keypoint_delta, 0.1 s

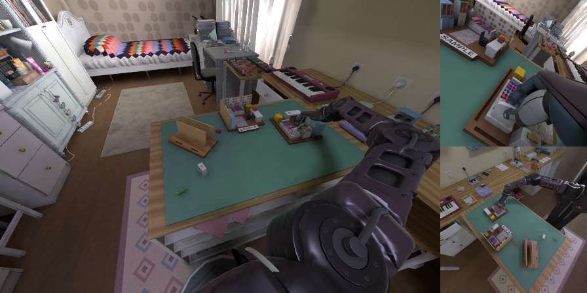R 370 442 546, -20 98 2, -25 -7 97, 0, tips 12 33 104, 19 45 105, 5 45 106, -8 36 47, -18 35 42. Base. Head -38 46. Camera 521, 0 72 69, 100 0 0

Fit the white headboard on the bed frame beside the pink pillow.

R501502500498500500498500500t505536478i497481490m498481488r500499501l500500500 B500500500
